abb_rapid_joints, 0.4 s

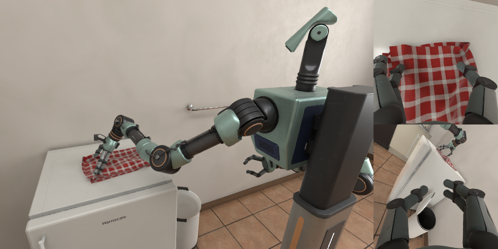R joints -38 5 120 90 -68 -52, 278 -32 845, 32 94 -12, 70 -15 70, 30, tips 0 -24 145, 12 23 147, -12 23 146. L joints 31 42 68 4 -85 162, 550 684 893, 14 58 -80, 99 -5 14, 118, tips 0 51 145, 12 -94 135, -12 -72 147. Torso joints 670. Camera -395 687 1419, 83 -43 -35, -44 -90 4
T_ROB_R: MoveAbsJ [-38.5,4.6,119.6,90.0,-68.2,-52.1], vmax, fine, tool0;
T_ROB_R: g_MoveTo 30.1;
T_ROB_R: Set_thumb [0.0,-24.1,145.5];
T_ROB_R: Set_index [11.5,23.2,146.7];
T_ROB_R: Set_middle [-11.5,23.0,146.3];
T_ROB_L: MoveAbsJ [30.9,41.6,68.3,3.8,-85.2,162.4], vmax, fine, tool0;
T_ROB_L: g_MoveTo 117.6;
T_ROB_L: Set_thumb [0.0,51.5,145.3];
T_ROB_L: Set_index [11.5,-94.3,135.3];
T_ROB_L: Set_middle [-11.5,-72.2,146.7];
Set_torso [670.1];

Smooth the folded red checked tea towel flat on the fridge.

T_ROB_R: g_MoveTo 30.4;
T_ROB_R: Set_thumb [0.0,-24.3,145.9];
T_ROB_R: Set_index [11.5,24.0,145.9];
T_ROB_R: Set_middle [-11.5,22.5,146.3];
T_ROB_L: MoveAbsJ [29.7,41.4,68.9,3.9,-84.9,163.2], vmax, fine, tool0;
T_ROB_L: g_MoveTo 117.5;
T_ROB_L: Set_thumb [0.0,51.4,145.3];
T_ROB_L: Set_index [11.5,-94.0,135.9];
